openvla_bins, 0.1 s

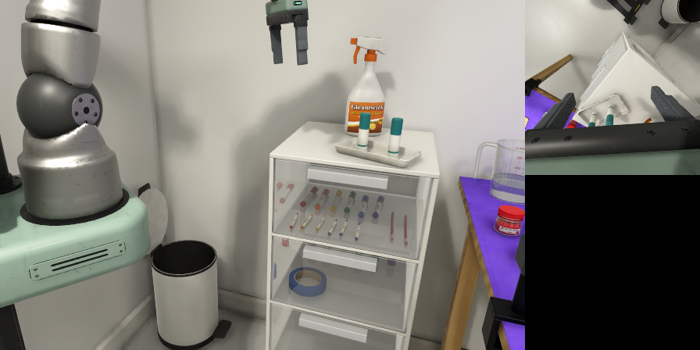R 59 -255 867, 10 94 33, -38 -27 89, 110. Base. Camera 1172, 1 -94 -35

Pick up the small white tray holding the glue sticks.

136 131 135 127 142 127 255 128 128 128
